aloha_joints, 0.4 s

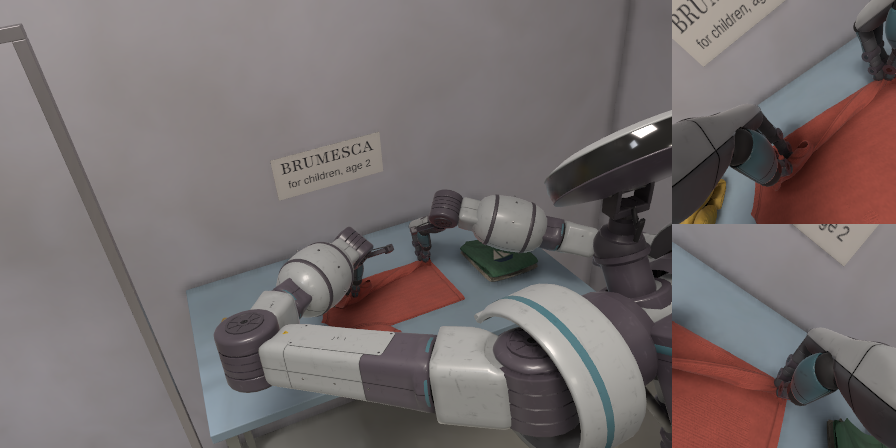R joints 81 28 -55 92 26 -82 54, 858 -92 39, 0 0 -100, 99 -11 0, 0, tips 21 51 154, 31 62 155, 6 63 154. L joints 108 46 -93 100 49 -59 60, 820 171 54, 0 1 -100, -100 10 0, 0, tips 22 -48 153, 34 -65 155, 6 -60 153. Torso joints 421. Base. Camera -309 608 1030, 80 -29 -53, -42 -90 -13
[1.888, 0.811, -1.630, 1.741, 0.854, -1.027, 1.051, 0.00, 0.022, -0.048, 0.153, 0.034, -0.065, 0.155, 0.006, -0.060, 0.153, 1.417, 0.482, -0.954, 1.599, 0.461, -1.440, 0.941, 0.00, 0.021, 0.051, 0.154, 0.031, 0.062, 0.155, 0.006, 0.063, 0.154, 0.421, 0.000, 0.000, 0.000]

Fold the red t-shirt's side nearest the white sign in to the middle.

[1.862, 0.811, -1.635, 1.741, 0.826, -1.014, 1.067, 0.00, 0.026, -0.080, 0.139, 0.029, -0.043, 0.145, 0.007, -0.053, 0.149, 1.408, 0.482, -0.956, 1.598, 0.454, -1.433, 0.943, 0.00, 0.025, 0.085, 0.138, 0.028, 0.039, 0.144, 0.007, 0.053, 0.149, 0.421, 0.000, 0.000, 0.000]
